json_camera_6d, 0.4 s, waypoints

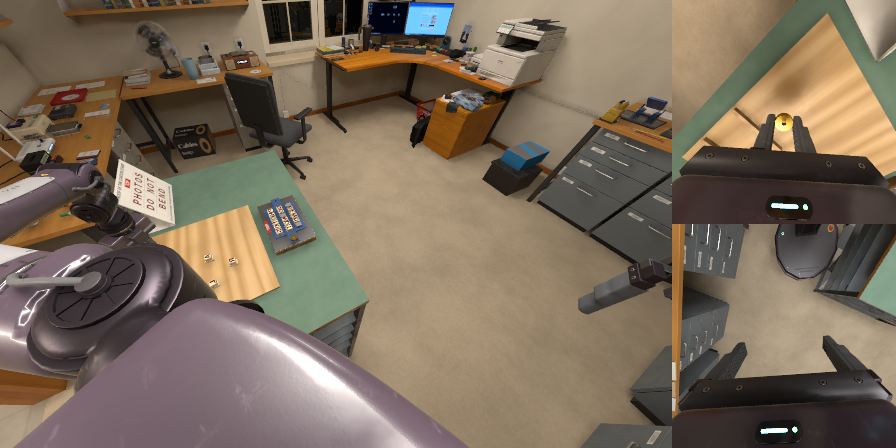R 372 127 262, 0 64 77, -82 -44 37, 110. L -573 88 694, 0 64 77, 32 -73 60, 25. Base. Head 35 50. Camera 663, 0 -64 -77
{"right": {"position": [0.372, 0.127, 0.262], "rotation": [-0.575, 0.627, -0.526, -0.818, -0.441, 0.369], "gripper": 0.110}, "left": {"position": [-0.573, 0.088, 0.694], "rotation": [-0.948, -0.246, 0.200, 0.317, -0.730, 0.605], "gripper": 0.025}, "base": [0.000, 0.000, 0.000], "head": [0.612, 0.873]}

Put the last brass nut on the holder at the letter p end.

{"right": {"position": [0.372, 0.127, 0.263], "rotation": [-0.575, 0.626, -0.527, -0.818, -0.442, 0.367], "gripper": 0.110}, "left": {"position": [-0.482, 0.030, 0.738], "rotation": [-0.952, 0.237, -0.193, -0.306, -0.731, 0.610], "gripper": 0.015}, "base": [0.000, 0.000, 0.000], "head": [0.610, 0.873]}
